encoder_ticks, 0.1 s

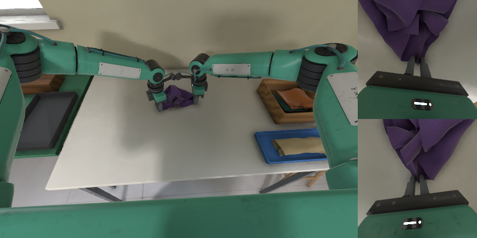R joints 90 24 -110 80 -86 70 -35, 662 -116 14, 0 1 -100, 100 0 0, 13. L joints 98 17 -122 85 101 -61 -3, 627 68 14, 1 -1 -100, -91 -40 0, 15. Torso joints 570. Head -3 53. Camera 128 -4 573, 60 -3 -80, -5 -100 0
3075,2319,799,2956,1069,2846,1650,13,3167,2243,659,3016,3202,1354,2009,15,570,2016,2650

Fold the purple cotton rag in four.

3075,2317,799,2954,1071,2850,1647,10,3166,2244,659,3016,3202,1354,2009,8,569,2016,2650
